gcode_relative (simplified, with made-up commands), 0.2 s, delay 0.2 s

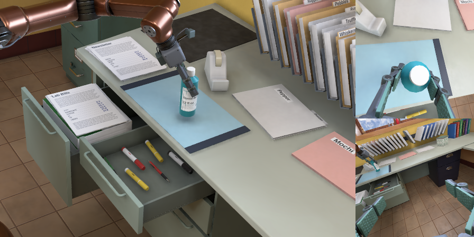R 642 -91 1023, 24 90 -35, 97 -26 1, 138. L 385 785 893, 20 44 -88, 91 -42 0, 55. Camera 1644 -311 1942, -62 52 -58, 60 80 7

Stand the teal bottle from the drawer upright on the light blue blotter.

T2 G91 G1 X0.2 Y0.0 Z-13.5 A0.0 B0.0 C0.0 S51.2
